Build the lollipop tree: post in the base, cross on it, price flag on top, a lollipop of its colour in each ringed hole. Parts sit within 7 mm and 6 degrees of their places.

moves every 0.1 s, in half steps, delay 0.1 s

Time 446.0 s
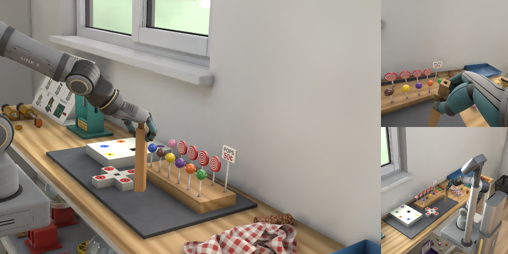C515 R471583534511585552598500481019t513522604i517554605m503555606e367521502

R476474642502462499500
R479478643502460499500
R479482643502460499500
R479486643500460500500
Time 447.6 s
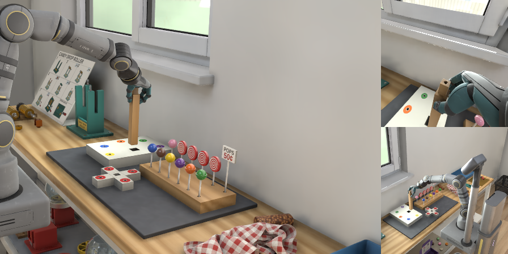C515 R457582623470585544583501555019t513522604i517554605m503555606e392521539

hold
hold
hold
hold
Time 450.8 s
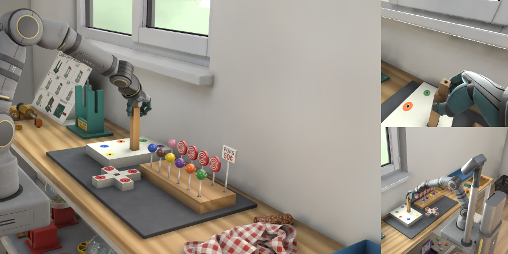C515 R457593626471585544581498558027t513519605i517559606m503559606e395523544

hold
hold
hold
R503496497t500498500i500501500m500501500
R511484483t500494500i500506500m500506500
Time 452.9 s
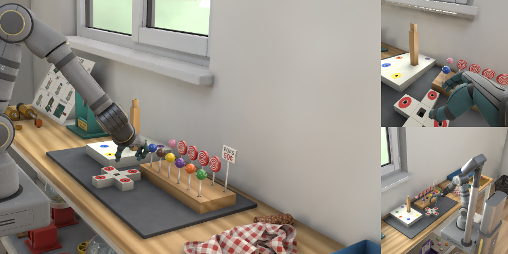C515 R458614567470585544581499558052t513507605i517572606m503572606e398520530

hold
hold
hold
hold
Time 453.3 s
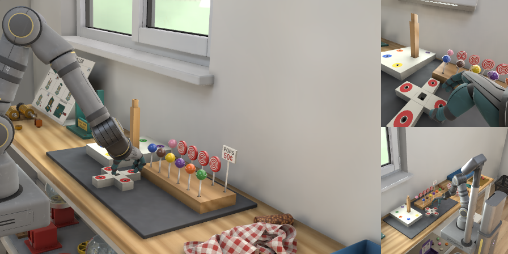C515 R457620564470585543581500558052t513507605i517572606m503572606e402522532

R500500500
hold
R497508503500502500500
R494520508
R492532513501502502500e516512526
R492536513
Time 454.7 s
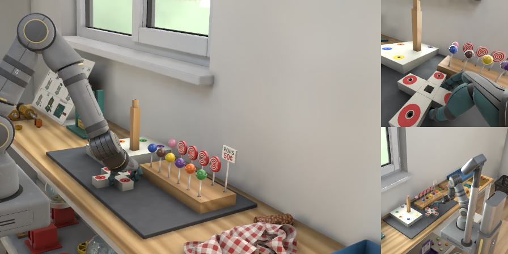C515 R455629567469585544582500557052t513507605i517572606m503572606e408526538

Rt500505500m500495500
Rt500504500i500495500m500494500
Rt500504500i500495500m500494500
Rt500504500i500495500m500494500
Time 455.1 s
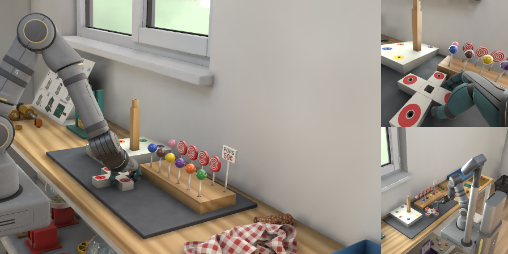C515 R454629567469585544582500557041t513512605i517567606m503566606e408526538

Rt500504500i500494500m500494500
Rt500504500i500494500m500500499
Rt500499500i500494500
Rt500505499i500497499m500497499
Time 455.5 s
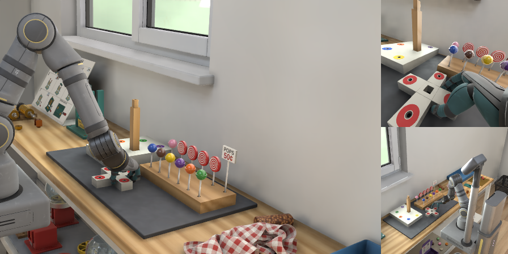C515 R454629567469585544582500557033t513515605i517561606m503561606e408526538

Rt501514497i500492498m500493499
Rt502523494i500488496m501491498
R501488502t502524494i500486496
R501466504m500491498
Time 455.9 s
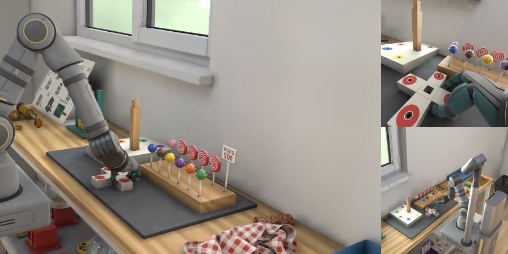C515 R454629567469585544582500557031t513516605i517560605m503560605e408526538

R502436512
R502406525501500502500
R504386541
R507374557503500503500
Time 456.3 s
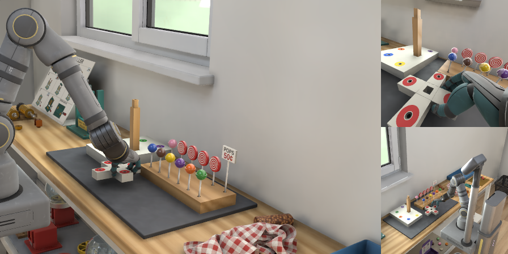C515 R455621569469585544582500557030t513516605i518559605m503559605e401522533

R510374569505500502500
R510376577506502504500
R511382585506502504500
R514386593506502504500
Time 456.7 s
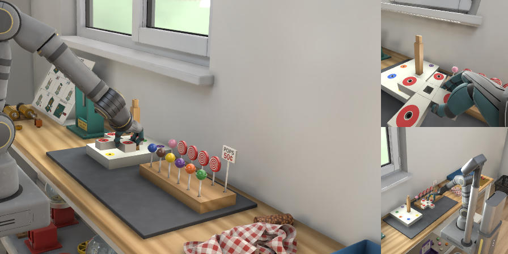C515 R456602578468583545582501557030t513516605i518559605m503559605e390518524

R516392598506502504500
R516398605508500504500
R516406611
R518418617505500502500
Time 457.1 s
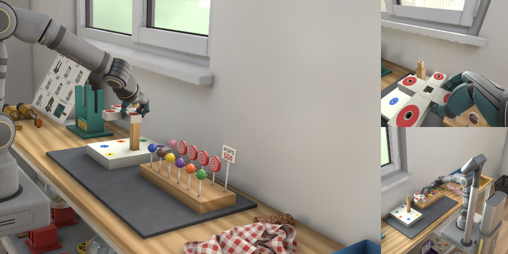C515 R458584594467582547582501557030t513516605i518559605m503559605e388518524

R518436617505502502500
R517460607
R515486584
R511512554503500501500
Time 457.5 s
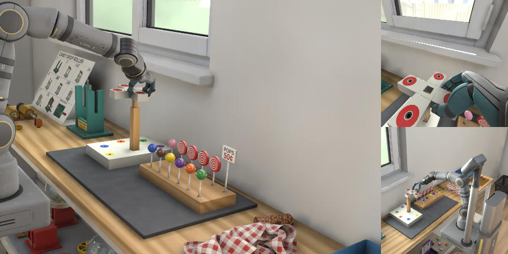C515 R461573612466580549582501557030t513516605i518559605m503559606e392519532

R506522530503500501500
R504518511
hold
hold
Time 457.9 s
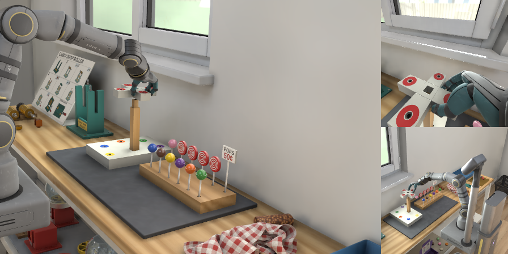C515 R462575619465580550582501557030t513516605i518559605m503559606e395521537

Rm501491497
hold
R499500498
R500502500499498498500
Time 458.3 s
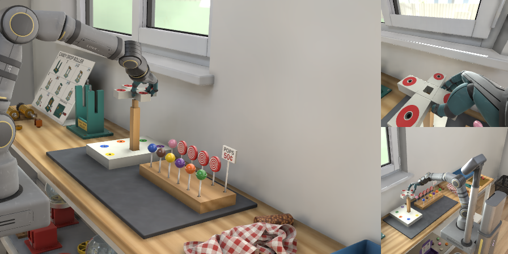C515 R462576619465579550582500557030t513516605i518559605m503559605e395521537

R500506500497498497500
R502508499496498495500
R502508499495498493500
R502510499496498495500
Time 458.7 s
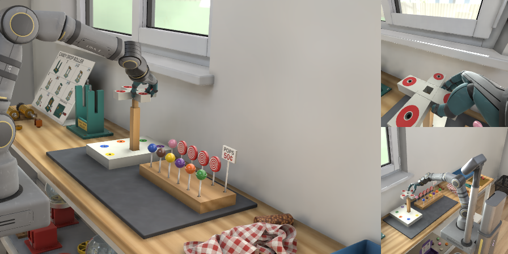C515 R462577619466581549582500557030t513516605i518559605m504559605e395521537

R500514500
R500520500
R501528497
R501532497
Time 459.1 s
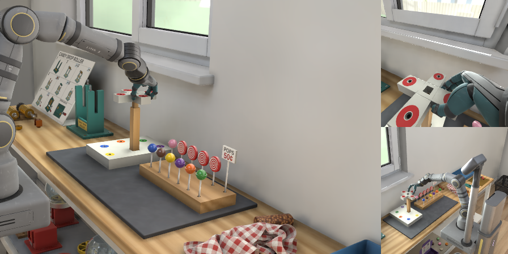C515 R462579620468582547581499558030t513516605i518559605m504559605e395521538

R501532497
R502522499
hold
R500504500
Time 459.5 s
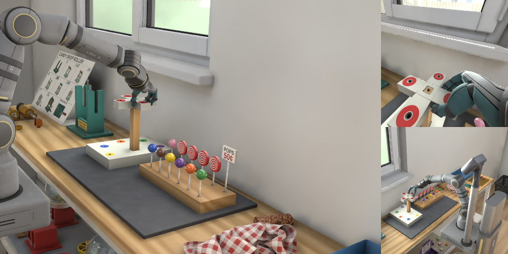C515 R462584619468582547582499558030t513516605i518559605m504559605e396522539

hold
hold
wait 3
R500500500
hold
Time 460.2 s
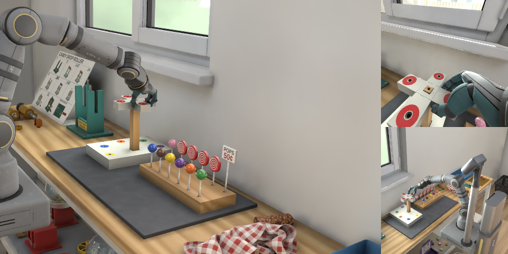C515 R462584619468582547581499558030t513516605i518559605m504559605e396522539

hold
Rt501512498i500493499m500495499
Rt499500500i500500501m500499500
Rt500499500i500501500m500501500
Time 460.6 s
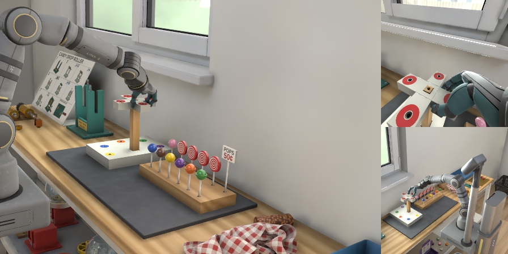C515 R462585620467582547581499558031t513516605i518559605m504559605e396522539

Rt500499500i500501500m500502500
Rt500499500i500502500m500502500
Rt500498500i500503500m500503500
Rt500492499i500509499m500508499
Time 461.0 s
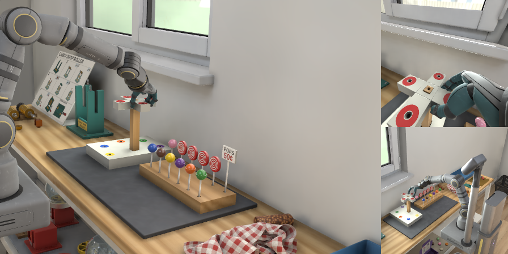C515 R462584620468582547581499558035t513514605i518561606m503562606e396522539

Rt500494499i500509499m500508499
R502500499t500496500
Ri500502500m500503500
hold
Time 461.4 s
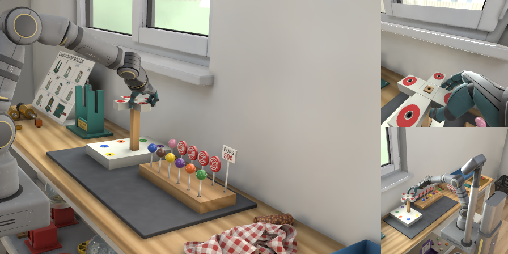C515 R462585620467582547581499558049t513508604i518570605m503569605e396522539

hold
R503488497t500506500i500494500m500495500
R509468488t500510500
R520450478t500505500m500495500
R532442465t500504500i500495500m500495500
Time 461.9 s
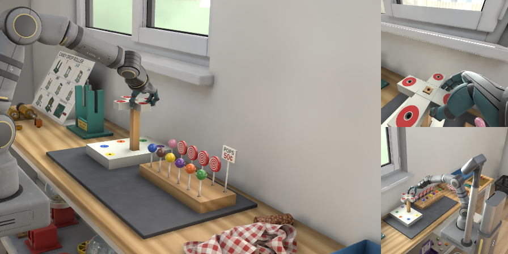C515 R462583619467582547581499558042t513512605i518566605m503567605e396522539

R553446447500502500500t500504500i500495500m500495500
R574458427500506500500t500502499i500499500m500499500
R589472411498510501500t500509498i500495499m500498499
R598484399499516503500t500502500i500499500m500499500
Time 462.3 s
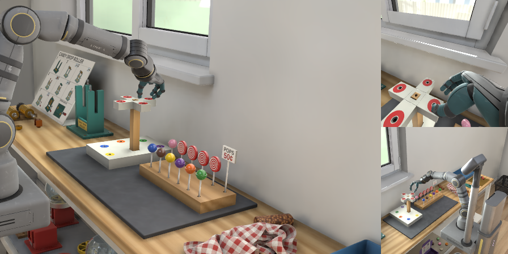C515 R469575612468582547582499557032t513517605i518561605m503562605e397521537

R600494394499520503500t500508499i500494499m500497500e534512505
R599502390499524503500t499497501i500501501m500499501e536514506
R599508390499526503500
R596512389499528503500
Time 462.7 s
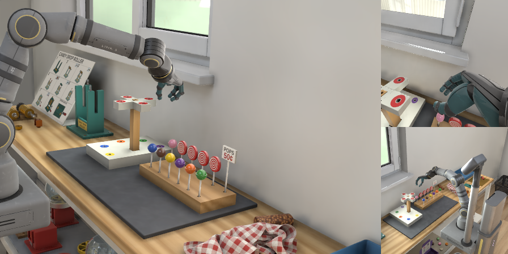C515 R485573596472582550587501549024t513522604i518558605m504560605e402523537

R596516387498530501500t500498500
R592520389498530501500
R591524387498530501500
R589526387499530503500
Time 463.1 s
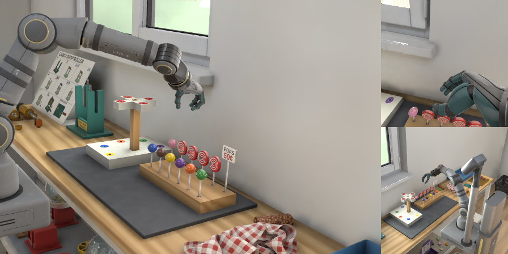C515 R500575578479582553594502535030t512518604i518560606m504561605e409526537

R589530387499530503500
R588532388499528503500
R586538389498526501500
R583542394498524501500
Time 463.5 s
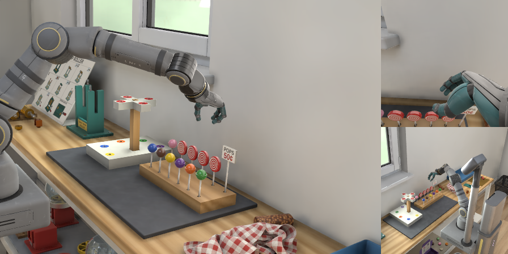C515 R515580560486582555598504519030t512518604i518560606m504561605e419532535

R572546409498520501500e559552481
R554548432498516501500
R535540456500510500500
R519526476500506500500
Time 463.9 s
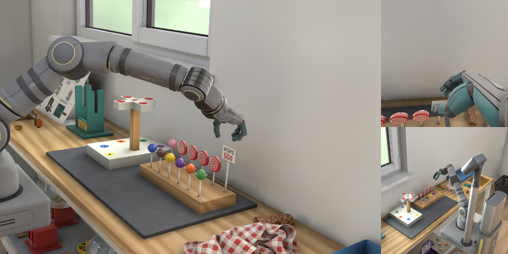C515 R527587545492583556600505508030t512518604i518560606m504561605e429540531

hold
hold
R500500500
hold
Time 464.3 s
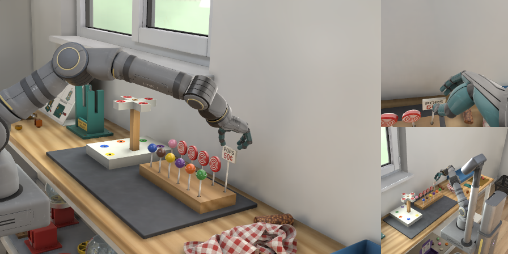C515 R529590542493583556600505505030t512518604i518560606m504561605e431542530

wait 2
R500512506
R498524511
R497532516
R497534516
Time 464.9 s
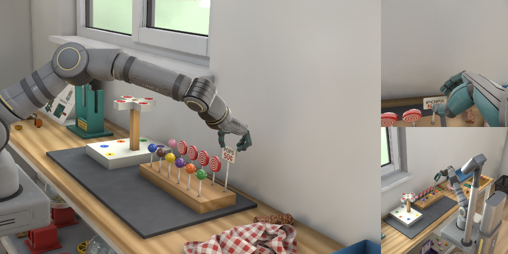C515 R529592543493583556600505505030t512518604i518560606m504561605e431542531

R498532513
R498530511
R499520509
hold
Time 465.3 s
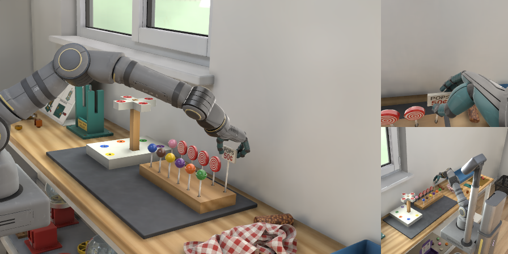C515 R529597545493583556600505505030t512518604i518560606m504561605e431543532

hold
Rt500503500i500496500m500497500
Rt500505500i500494500m500495500
Ri500494500m500494500
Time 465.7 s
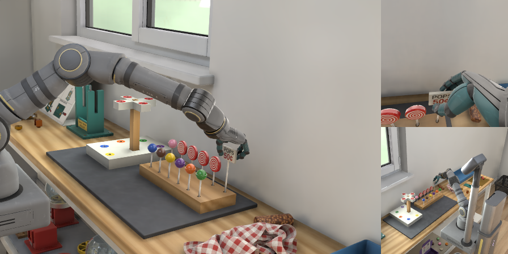C515 R529598546493583556600505505027t513519604i518559606m504559606e431543532

Rt500504500i500494500m500494500
Rt500504500i500494500m500494500
Ri500493500m500494500
Rt500504500i500493499m500494499
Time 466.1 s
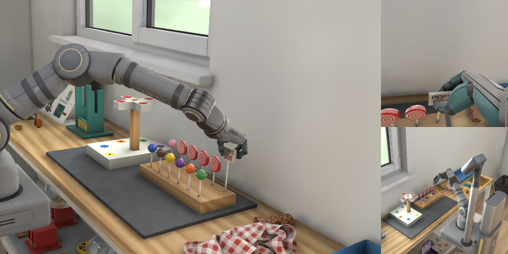C515 R529598546493583556600505505014t513524604i518551606m504552606e431543532

Rt500504500i500493499m500494499
Rt500504500i500494500m500495500
Rt500504500m500496500
Rt500501500
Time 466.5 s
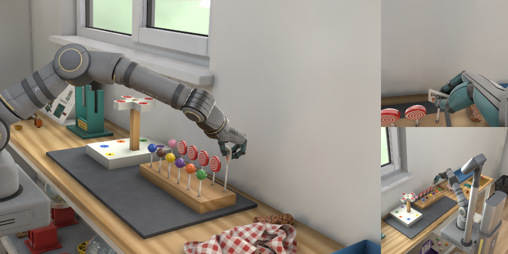C515 R529598546493583556600505505004t513528605i518544606m504546605e431543532

Rt500503499i499498499m500500499
R500496500
R502480499
R503458501i500499499
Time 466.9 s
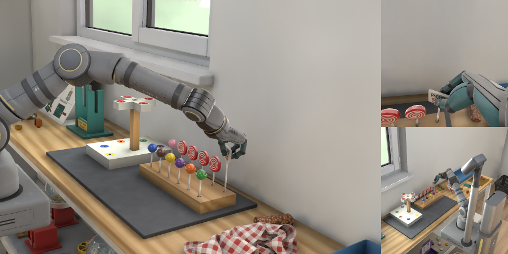C515 R529598546493583556600505505004t513528605i517544606m503546605e431543532

R501434502
R497416503
R483400506499500498500
R465390510
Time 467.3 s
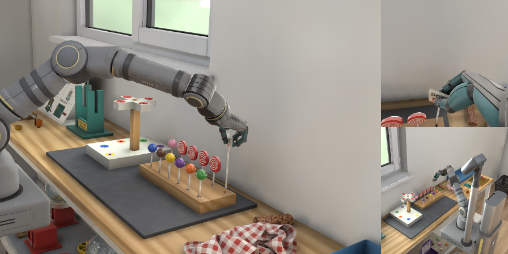C515 R529588546493583556600505505004t513528604i518544605m503546605e430541532

R439394524499502498500
R417404536499504498500
R400422553499504498500e388426514
R394436565499504498500
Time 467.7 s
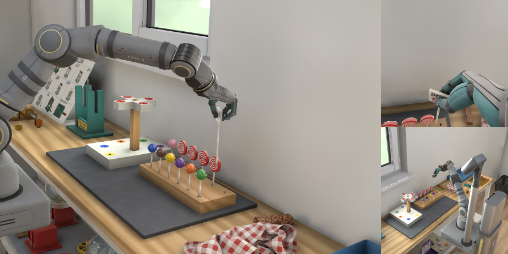C515 R519571550496583555600503503004t513528604i518544605m503546605e420532533

R392446579499504498500
R394452584499506498500
R399456591499506498500
R403460596499504498500
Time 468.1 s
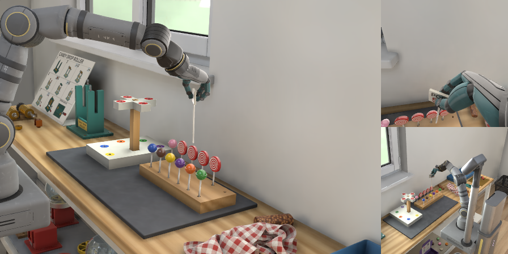C515 R502562562499583555600501500004t513528604i518544605m503546605e401522532

R407460601499504498500
R410460604499504498500
R411460608501506496500
R416460609501506496500
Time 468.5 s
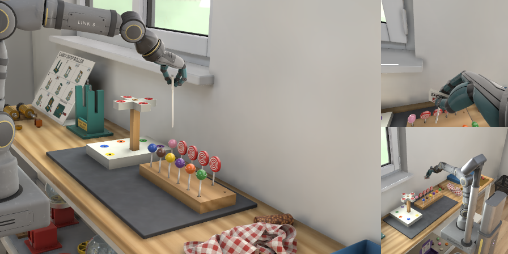C515 R487556579501584555600500498004t513528604i518544605m503546605e389518523

R417460612501506496500
R419460614
R422460615499504498500
R425462616499504498500
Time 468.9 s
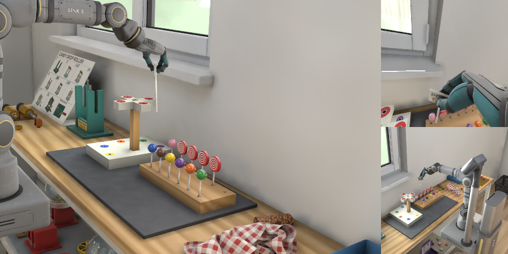C515 R474550597505584555600498495004t513528604i518544605m503546605e385517520

R428466619499504498500
R430470618
R438478611
R448490597
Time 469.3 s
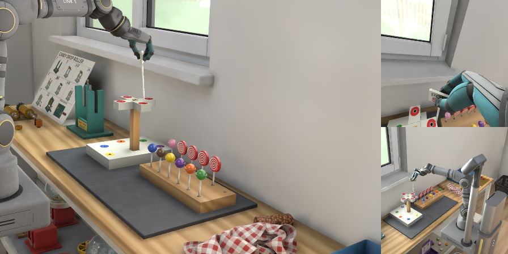C515 R462544615506584554600497493004t513528604i518544605m503546605e386518527

R463506570
R478518544502500499500
R490518520
hold
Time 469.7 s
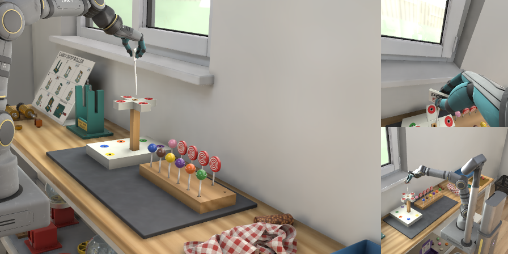C515 R456545627507584554600497493004t513528604i518544605m503546605e386519534

hold
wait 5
R503500497
hold
hold
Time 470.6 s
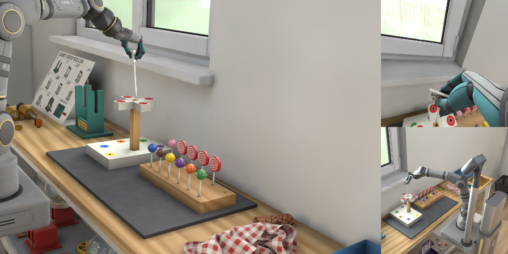C515 R456546627507583555600497493004t513528604i518544605m503546605e386519535

hold
hold
R504502499499502503500
R504504501498502505500
R506506500
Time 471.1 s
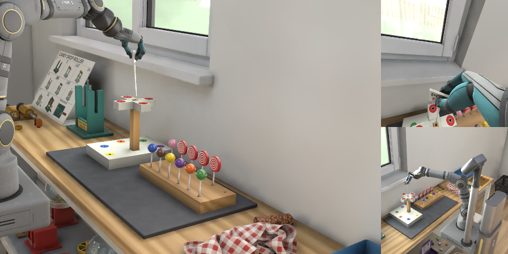C515 R456547627507584554600497492004t513528604i518544605m503546605e386519535

R506508500498500507500
R506508500
R506512500499500504500
R504516499499500503500
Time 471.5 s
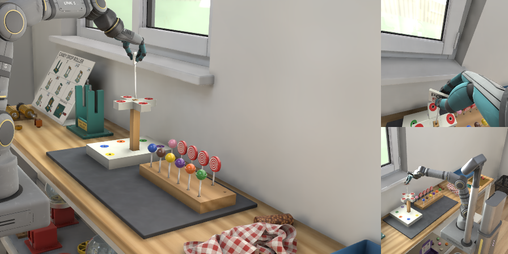C515 R457548627504584553600500492004t513528604i518544605m503546605e387519536

R503520497
R503526497
R503528497
R501522497
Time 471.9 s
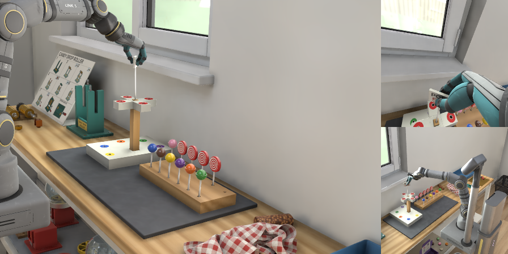C515 R457551627504585553600501492004t513528604i518544605m503546605e387519536

hold
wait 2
R502500499
hold
Rt500501500i500499500
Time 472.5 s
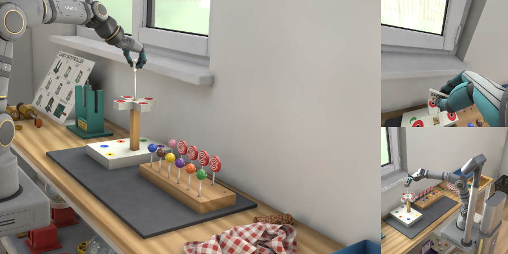C515 R457554627504585553600501492004t513528604i518544605m503546605e387519536

Rt499500500i500499500
Rt500499500i500501500m500501500
Rt500498500i500502500m500502500
Rt500498500i500503500m500503500
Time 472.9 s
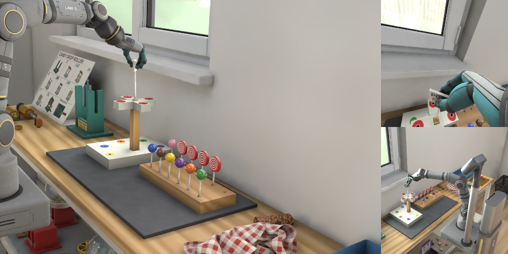C515 R457554627504585553600501492005t512527605i518545605m503546605e387519536

Rt500497500i500504500m500504500
Rt500492500i500512500m500510500
Rm500510501
Rt500496500i500509500
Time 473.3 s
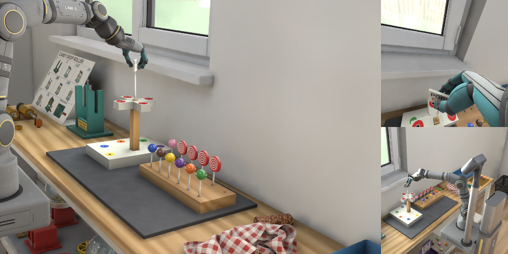C515 R457554627504585553600501492018t512522605i518552605m503553605e387519536

Rm500503500
hold
hold
R502488495t500496500i500504500m500504500
R502468487t500493500i500508500m500508500
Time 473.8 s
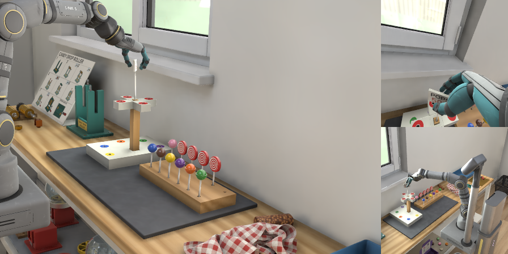C515 R457554627504585553600501492026t512520605i518559605m503558605e387519536

R504452475497498499500i500507500
R507446461493496498500
R517456441489494498500
R532474416482490496500
